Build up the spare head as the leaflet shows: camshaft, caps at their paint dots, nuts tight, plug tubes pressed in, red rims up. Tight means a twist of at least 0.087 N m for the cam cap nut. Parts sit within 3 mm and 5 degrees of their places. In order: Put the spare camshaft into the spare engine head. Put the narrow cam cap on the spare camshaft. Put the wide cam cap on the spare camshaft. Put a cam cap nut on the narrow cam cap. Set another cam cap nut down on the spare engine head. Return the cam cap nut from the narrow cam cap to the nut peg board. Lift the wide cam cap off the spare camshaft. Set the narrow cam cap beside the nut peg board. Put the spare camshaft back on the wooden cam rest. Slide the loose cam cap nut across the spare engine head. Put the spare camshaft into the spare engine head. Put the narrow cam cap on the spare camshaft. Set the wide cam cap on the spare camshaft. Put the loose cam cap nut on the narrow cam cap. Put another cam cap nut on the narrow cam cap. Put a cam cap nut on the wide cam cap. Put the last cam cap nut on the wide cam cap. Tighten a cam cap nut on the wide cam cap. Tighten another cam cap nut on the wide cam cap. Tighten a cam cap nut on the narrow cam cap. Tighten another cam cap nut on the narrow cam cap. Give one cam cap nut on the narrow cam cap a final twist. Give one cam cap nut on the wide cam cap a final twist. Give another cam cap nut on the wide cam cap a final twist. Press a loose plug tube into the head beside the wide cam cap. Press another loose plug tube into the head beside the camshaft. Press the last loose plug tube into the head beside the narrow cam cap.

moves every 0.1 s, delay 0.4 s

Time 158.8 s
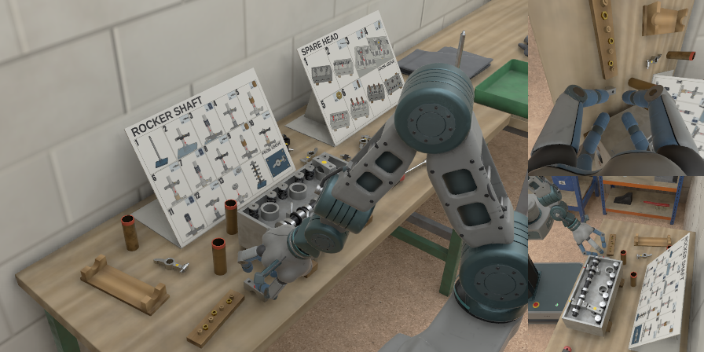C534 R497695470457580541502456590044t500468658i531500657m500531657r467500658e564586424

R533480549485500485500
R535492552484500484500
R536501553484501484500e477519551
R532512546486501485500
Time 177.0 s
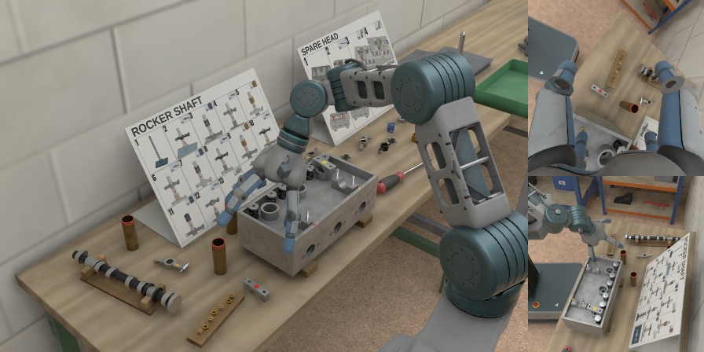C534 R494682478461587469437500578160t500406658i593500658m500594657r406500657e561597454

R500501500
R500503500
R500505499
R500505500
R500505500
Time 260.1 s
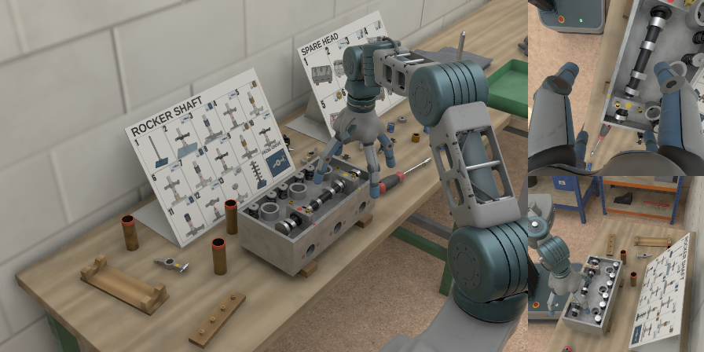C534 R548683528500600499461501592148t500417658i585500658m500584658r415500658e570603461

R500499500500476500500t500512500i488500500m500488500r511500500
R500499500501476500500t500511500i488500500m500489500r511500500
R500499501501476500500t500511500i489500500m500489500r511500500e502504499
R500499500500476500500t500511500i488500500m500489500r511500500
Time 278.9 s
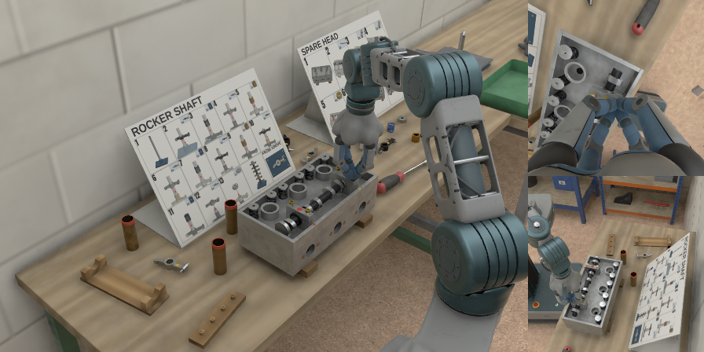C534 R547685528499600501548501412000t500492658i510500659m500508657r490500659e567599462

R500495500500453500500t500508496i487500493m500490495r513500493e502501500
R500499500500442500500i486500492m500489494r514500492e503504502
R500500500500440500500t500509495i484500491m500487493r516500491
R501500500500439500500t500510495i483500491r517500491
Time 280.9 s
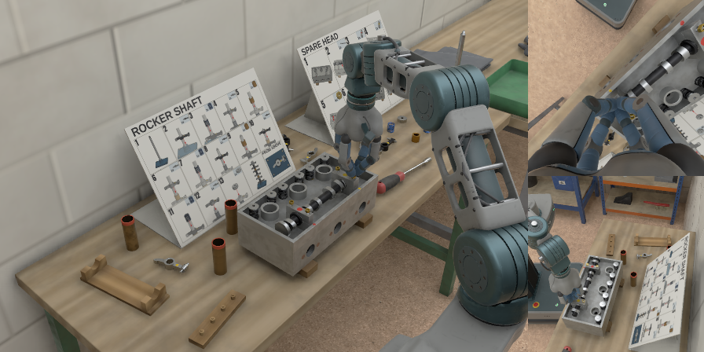C534 R548683528500600500412500547000t500492658i511500659m500508657r489500659e571605461

R501500500500439500500
R499500500500439500500e501502498
R499500500500440500500
R501500499500440500500
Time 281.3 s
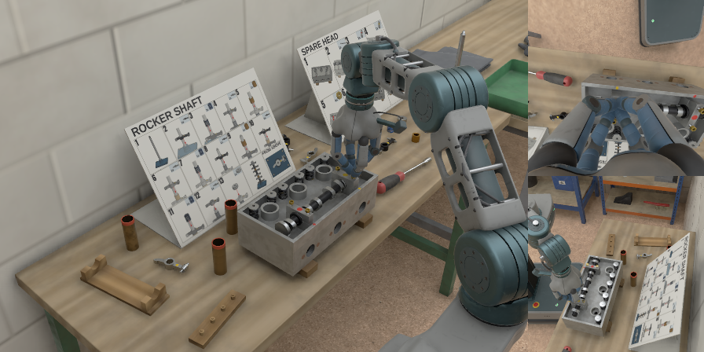C534 R548683528501600500408500460000t500492658i511500659m500508657r489500659e571606461

R501501500501443500500e503504498
R500509500501464500500
R500515500500491500500
R499512500500523500500
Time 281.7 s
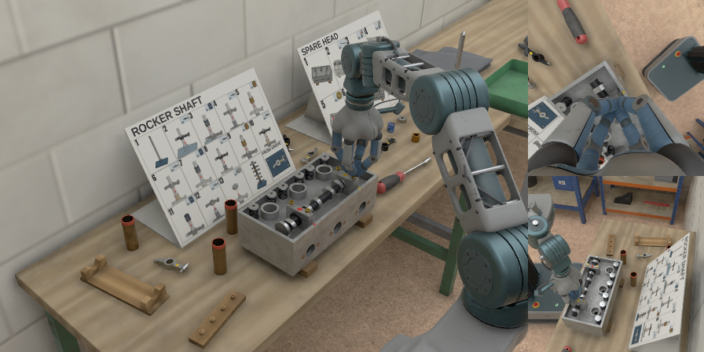C534 R547683528500600500474500404000t500492658i511500659m500508657r489500659e571606461

R500508500500548500500t500508496i485500492m500489494r515500492
R500508500499559500500t500507497i488500494m500491496r512500494
R500508500499562500500
R499508500499562500500m500491496e499503502
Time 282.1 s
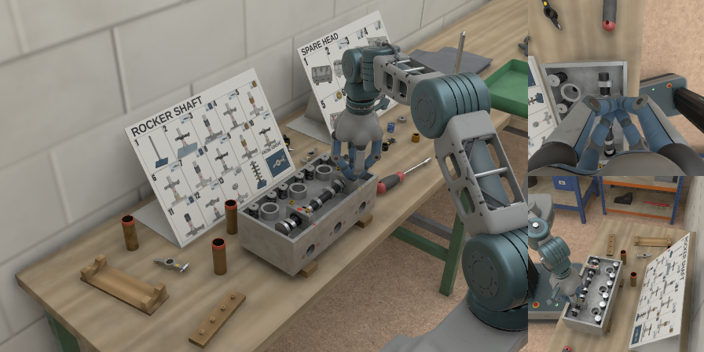C534 R548685528500600501482501402000t500492658i511500659m500508657r489500659e571608461

R500508500499562500500
R500508500499562500500
R499508500499562500500t500505497
R500508500499562500500e499501503
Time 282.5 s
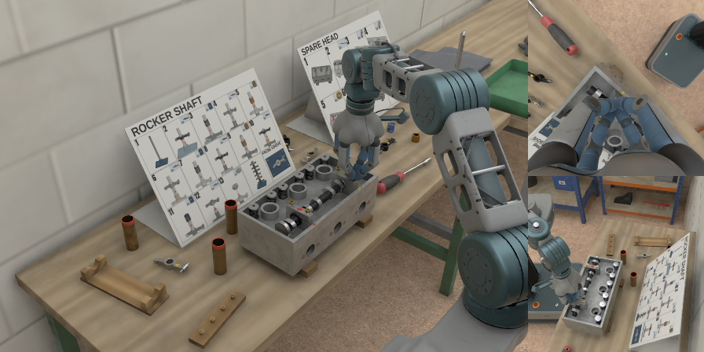C534 R548685528500600501418501443000t500493658i511500659m500509658r488500660e571607461

R500508500499562500500e500502502
R500507500499562500500e500502502
R500507500499562500500
R500507500499561500500
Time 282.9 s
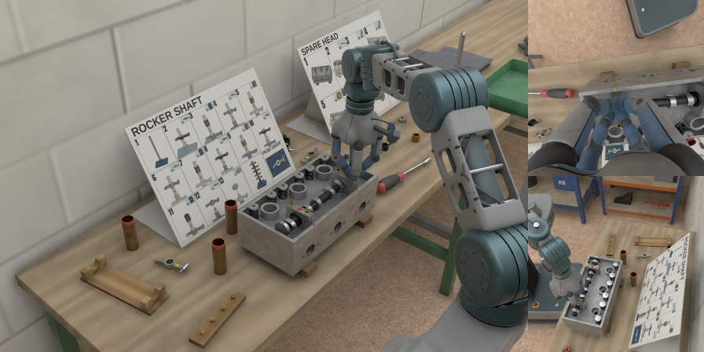C534 R548685528500600500408500540000t500493658i512500659m500508657r489500659e571606462

R500507500499561500500
R500507500500562500500e500501501
R500507500500562500500
R500507500500562500500
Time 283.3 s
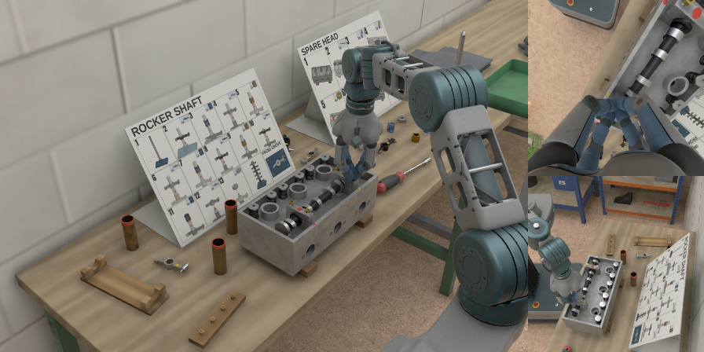C534 R547685528500600500463500593000t500493657i510500659m500508657r490500659e570605462

R500507501499562500500
R500507501499562500500
R500507500500562500500e499500501
R500507500500562500500
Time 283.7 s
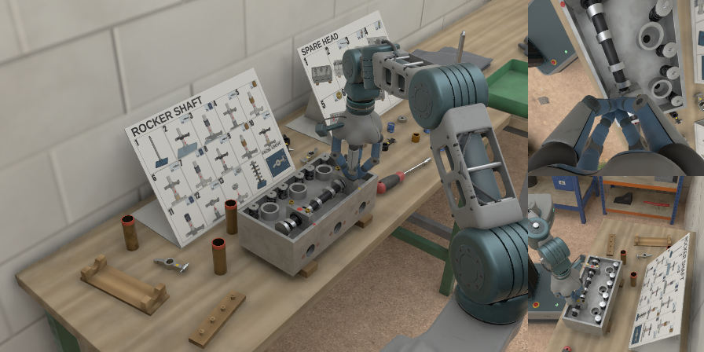C534 R547685528500600500549500587000t500493657i511500659m500507657r490500659e570603462

R500507500500562500500
R500507501499562500500
R500507501500562500500
R500507500500562500500e498499501
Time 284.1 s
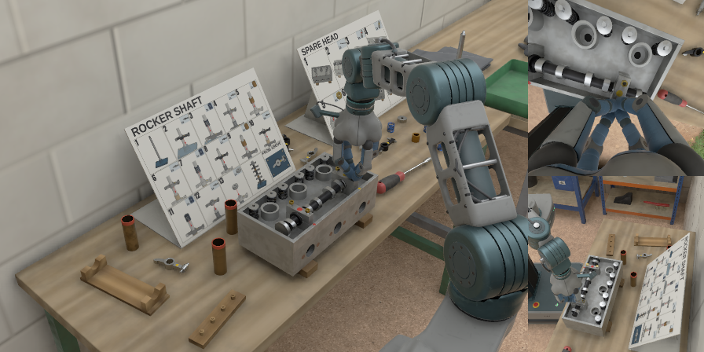C534 R547685528500600500600500504000t500494657i511500659m500507657r490500659e569602462

R500507500500558500500e499501501
R500507500499537500500
R500507501499515500500
hold
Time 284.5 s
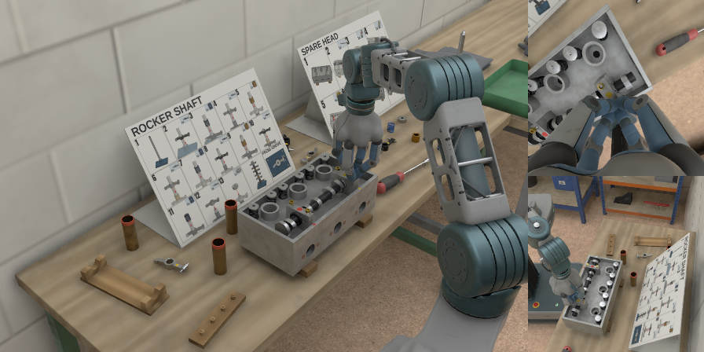C534 R547685528500600501566501425000t500493657i511500659m500507657r489500659e568600462

hold
R500499500
R500492500500496500500
R500492500500475500500
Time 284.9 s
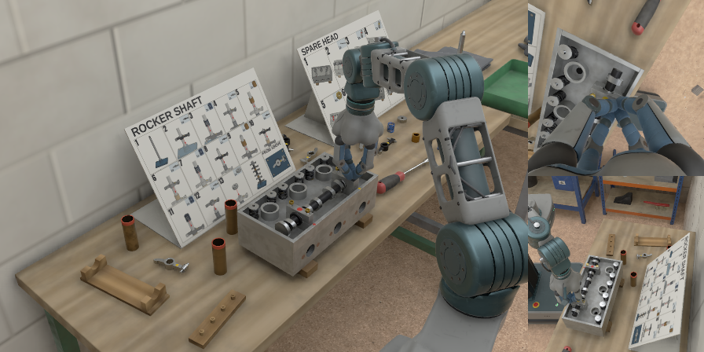C534 R547685528499600501548501412000t500494657i511500659m500506657r489500659e568600462

R500495500500453500500t500507497i487500493m500491495r513500493
R500500500500442500500t500508496i485500492m500490494r515500492
R500500500500440500500t500509495i484500491m500488493r517500491e504504500
R500500500500439500500t500509495i482500490m500487493r518500490
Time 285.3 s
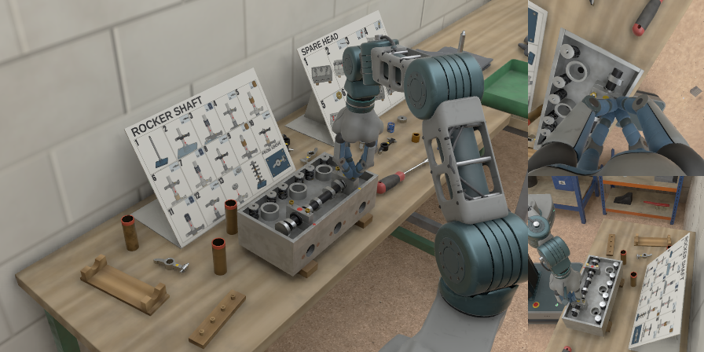C534 R547683528499600500561501421000t500493658i512500660m500508657r488500660e568600461

R501500500500439500500t500510494i481500489m500486492r519500489
R500501500500439500500t500511494i480500488m500485491r520500488
R500500500500440500500m500484491r521500488e503506500
R500499500500440500500
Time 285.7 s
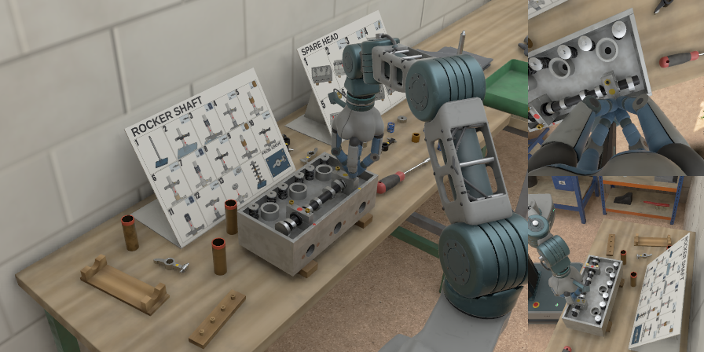C534 R548683528500600500600500495000t500493658i512500660m500508657r488500660e569601461

R500500500500439500500
R499501500500439500500
R500500500500440500500e502505500
R500500500500440500500
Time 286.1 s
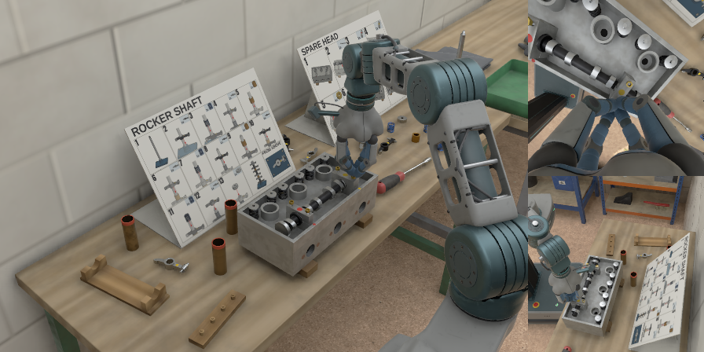C534 R548683528500600500566500575000t500493657i512500659m500508657r488500660e570603461

R500500500500439500500
R499500500500439500500
R500500500500439500500e502505500
R500500500500440499500
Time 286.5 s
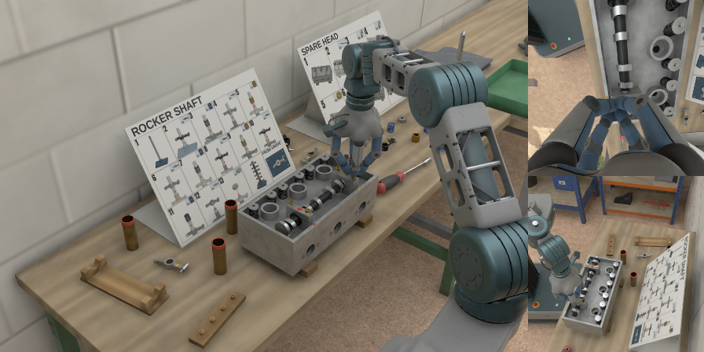C534 R548683528500600500482500598000t500493657i512500659m500508657r488500660e570604461

R500500500500440499500
R499500500500439500500
R500500499500439500500e502504499
R501500499500440500500
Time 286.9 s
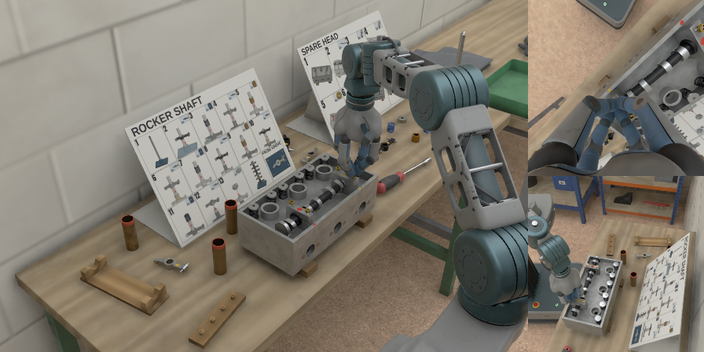C534 R548683528500600500412500547000t500493657i512500659m500508657r488500660e571605461

R500500499500440500500
R500500500500439500500
R500500500500439500500
R500500500501439500500e501503500
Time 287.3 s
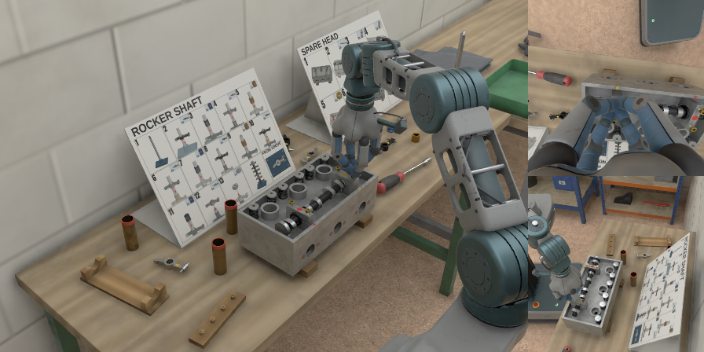C534 R548683528500600500408500461000t500493657i512500659m500508657r488500660e571606461

R500501500501444500500
R501508500500465500500
R500515500500491500500
R500513500500522500500
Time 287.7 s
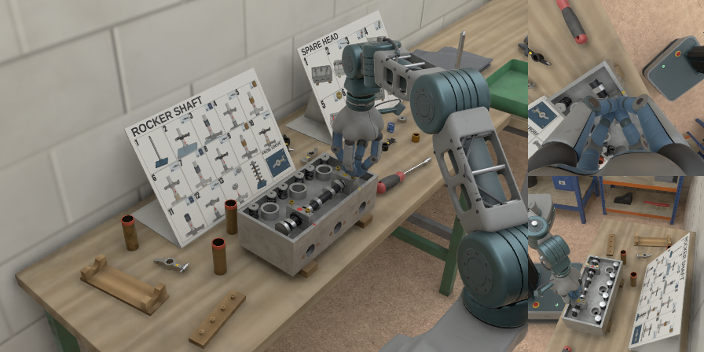C534 R547683528500600500474500403000t500493657i512500659m500508657r488500660e571607461

R500509500500547500500t500508496i484500491m500489494r516500491e500503500
R499509500499560500500t500506497i488500493m500492496r513500493e499504502
R500509500499562500500e499503502
R500509501499562500500
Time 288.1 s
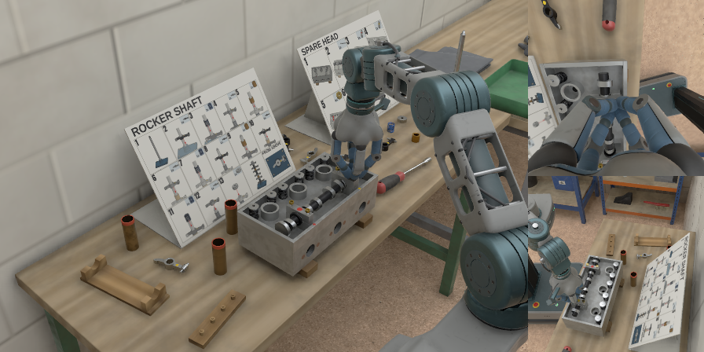C534 R548685528500600501491501400000t500493657i512500659m500507657r488500660e572607461

R500508501499562500500i487500494
R500508501499562500500
R500508501499562500500t500507497i486500493m500491495r515500492e499501502
R500508501499562500500i484500492m500490495r516500492e499502503
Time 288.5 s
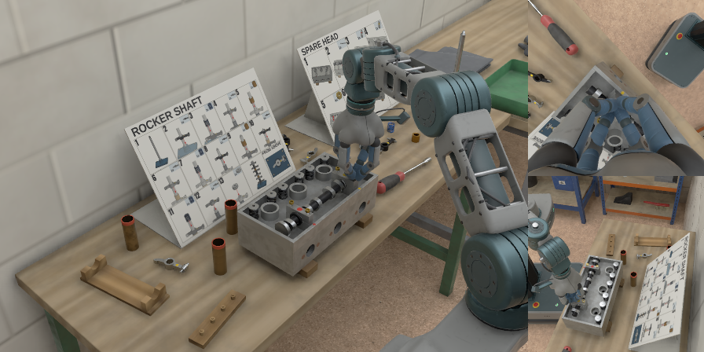C534 R548685528500600501418500443000t500493657i513500659m500508657r488500660e571607461

R500508501499562500500t500508496i483500491m500489494r517500491e499501502
R500508501499562500500t500509495i482500490m500488493r518500490e499501503
R500508501499562500500i481500490m500487493r519500489e500502502
R500508501499562500500t500510494i480500488m500485492r521500488
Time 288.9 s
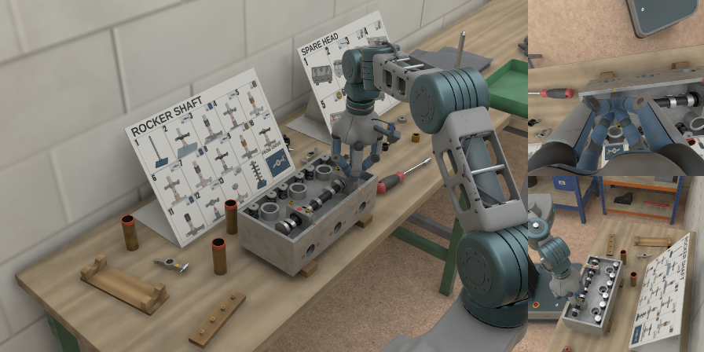C534 R548685528500600500404500529000t500494657i513500660m500507657r488500660e571606462

R500508501499562500500
R500508501500562500500t500508496i484500491m500490494r516500491
R500508500500561500500t500505498i487500494m500493497r513500494e499499501
R500508500499561500500e500501501
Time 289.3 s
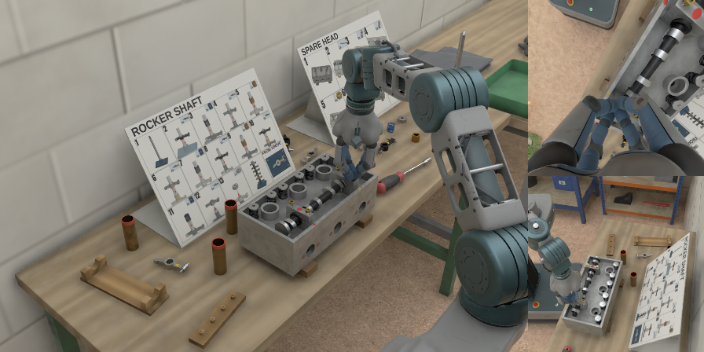C534 R548685528500600500474500596000t500494657i512500659m500507656r488500660e570605462

R500508501499562500500t500506497i486500493m500492496r514500493e499500502
R500508501499562500500t500507496i484500491m500491495r516500491e499499501
R500508500500562500500t500508496i483500491m500489494r517500490e498498501
R500508500500562500500t500509496i482500490m500488494r518500490e498498501
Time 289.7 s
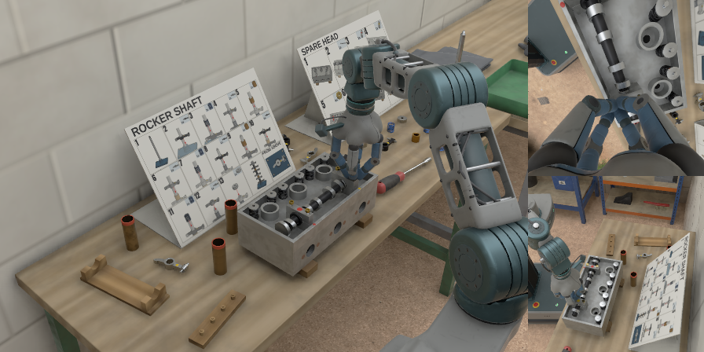C534 R547685528500600500549500587000t500493657i513500660m500507657r487500660e570604462

R500508501500562500500t500510495i481500489m500487493r519500489e498498501
R500508501499562500500i480500488m500486492r521500488e497498502
R500508500499562500500e498499501
R500508500500562500500
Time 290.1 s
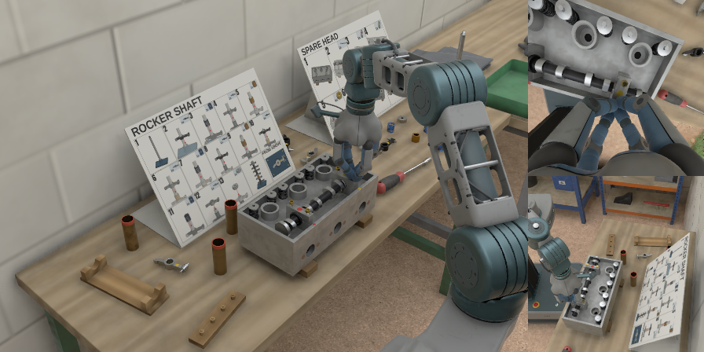C534 R547685528499600501600501504000t500494657i512500659m500507657r488500660e569602462

R500508500500558500500
R500508500499537500500
hold
hold
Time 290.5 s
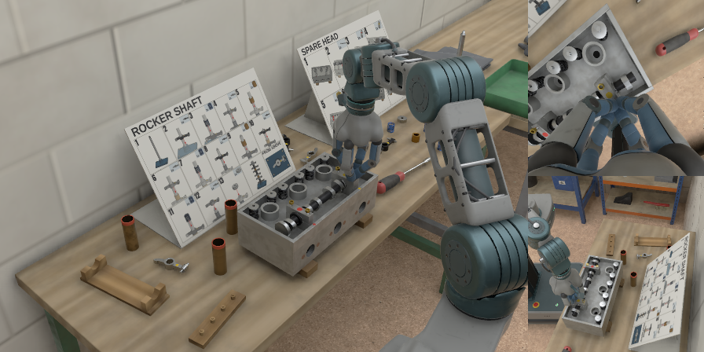C534 R547685528499600501573501432000t500494657i512500659m500506656r488500660e569601462

hold
R500500500
R500493500499497500500
R500492500500476500500
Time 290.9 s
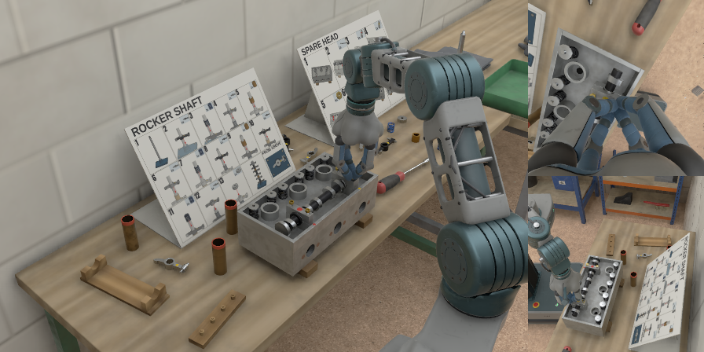C534 R547685528499600501548501413000t500494657i512500659m500506656r488500660e568600462

R500495500501453500500t500511494
R500499500500442500500t500511494e504505500
R500500500500440500500i480500489
R501500500500439500500
R499500500500439500500
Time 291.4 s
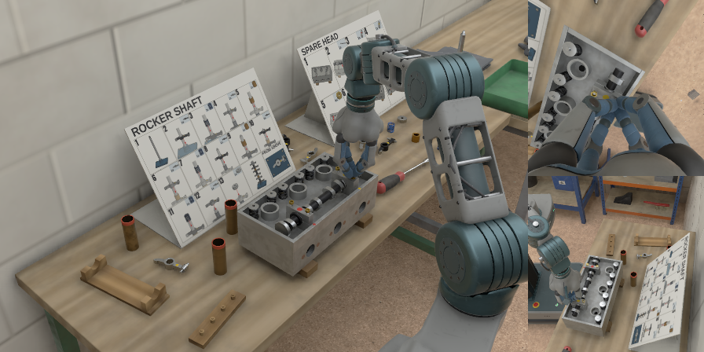C534 R547683528499600501575501434000t500493657i512500659m500507657r488500660e568600461

R499501500500439500500e503506500
R501500500500439500500
R501500499500440500500
R499500500500440500500
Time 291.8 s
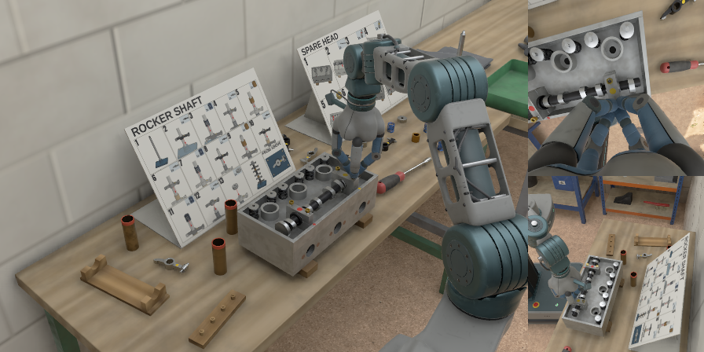C534 R548683528499600500600501507000t500493657i512500659m500507657r488500660e569601461

R499500500500439500500e501504501
R500500500500439500500
R500500500500440500500
R500501500500440500500e502506500
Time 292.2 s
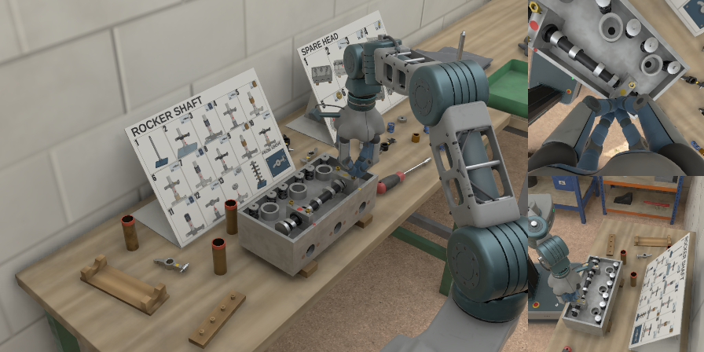C534 R548683528500600500557501582000t500493657i512500659m500507657r488500660e570603461

R500500500500439500500
R501500500500439500500
R499500500500439500500
R499501500500440499500
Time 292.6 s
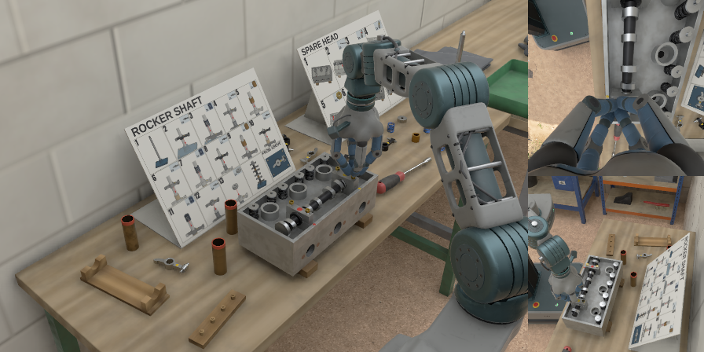C534 R547683528500600499461500592000t500493657i512500659m500507657r488500660e571605461

R500500500500440500500e501504499
R500500500500439500500
R501500500500439500500
R499500500501439500500
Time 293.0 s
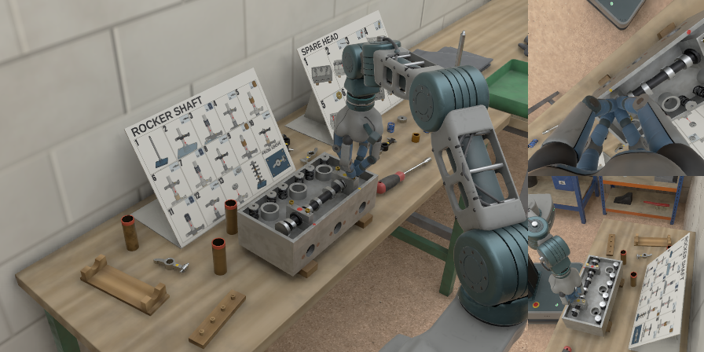C534 R548683528500600499407500537000t500493657i512500659m500507657r488500660e571605461

R499500499501440500500e502503497
R500499499500440500500
R501500500500439500500
R500502501500443500500
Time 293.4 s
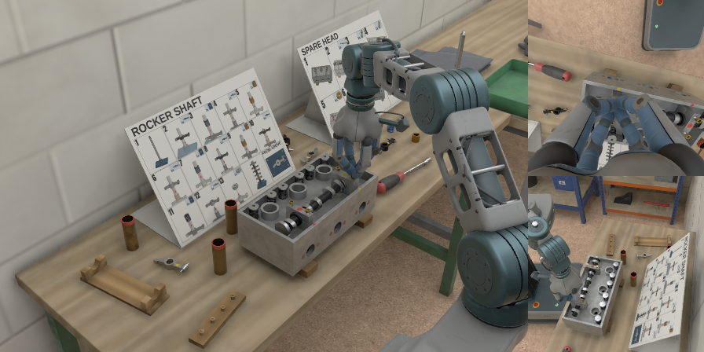C534 R547683528500600500419500441000t500493657i512500659m500507657r488500660e571606461

R500509500500464500500
R500514500500491500500
R500511500500523500500e501505500
R500508499500548500500t500510495r520500489e500502500
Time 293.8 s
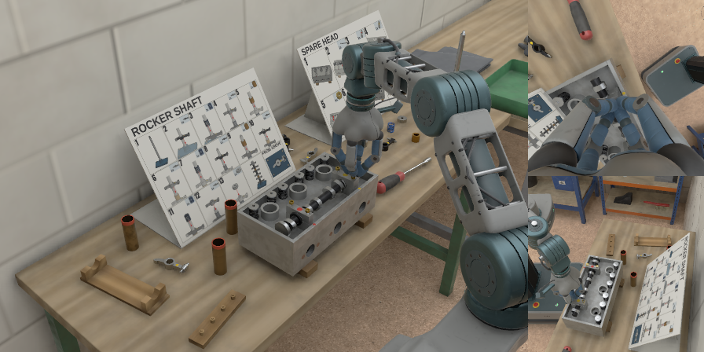C534 R547684528500600500494500400000t500493657i512500659m500507657r488500660e572607461

R500508500500559500500e499501500
R500508500499562500500r521500488e498500503
R500508500499562500500e498501503
R500508500499562500500t500510494e499502502
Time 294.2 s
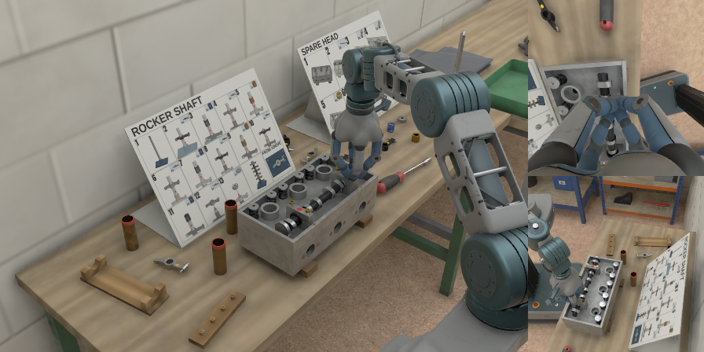C534 R548685528500600501482501402000t500494657i512500659m500506656r488500660e572608461

R500508500499562500500
R500508500499562500500
R499508501499562500500r520500489
R500508501499562500500r521500488e498501504
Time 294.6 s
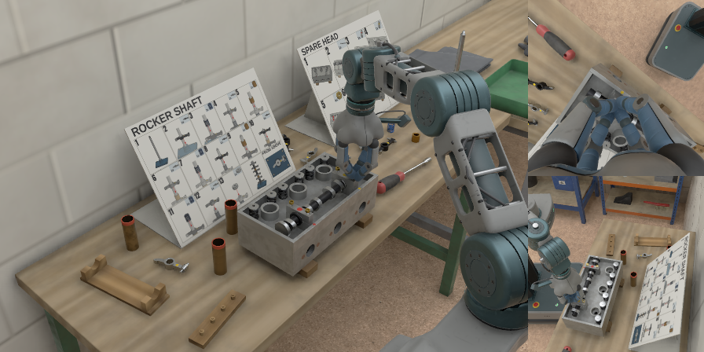C534 R548686528500600501412501452000t500494657i512500659m500506656r488500660e571607461

R500508501499562500500t500510495r520500489e499502503
R500508501499562500500t500508496i483500491m500489495r517500491e499501503
R500508501499562500500t500505498i487500494m500493497r512500494e500502502
R500508501500562500500
